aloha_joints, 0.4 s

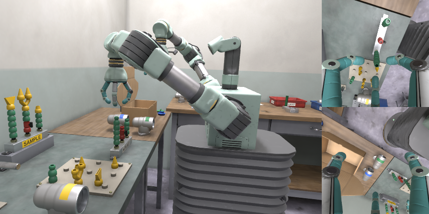R joints 150 47 -106 95 -109 151 79, 358 -286 334, 0 0 -100, 0 100 0, 142, tips 0 -82 147, 71 41 147, -71 41 147. L joints 127 19 -103 85 -93 114 -111, 482 71 215, 1 0 -100, -72 -70 0, 55, tips 0 36 137, 31 -18 137, -31 -18 137. Torso joints 246. Base. Camera 170 951 384, 14 -97 -19, -99 -15 3
[2.217, 0.331, -1.800, 1.478, -1.630, 1.989, -1.935, 0.39, 0.000, 0.036, 0.137, 0.031, -0.018, 0.137, -0.031, -0.018, 0.137, 2.610, 0.817, -1.855, 1.659, -1.909, 2.638, 1.381, 1.00, 0.000, -0.082, 0.147, 0.071, 0.041, 0.147, -0.071, 0.041, 0.147, 0.246, 0.000, 0.000, 0.000]

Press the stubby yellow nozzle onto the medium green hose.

[2.180, 0.545, -1.901, 1.536, -1.695, 1.946, -2.160, 0.40, 0.000, 0.036, 0.137, 0.031, -0.018, 0.137, -0.032, -0.019, 0.137, 2.611, 0.817, -1.855, 1.659, -1.910, 2.638, 1.379, 1.00, 0.000, -0.082, 0.147, 0.071, 0.041, 0.147, -0.071, 0.041, 0.147, 0.246, 0.000, 0.000, 0.000]
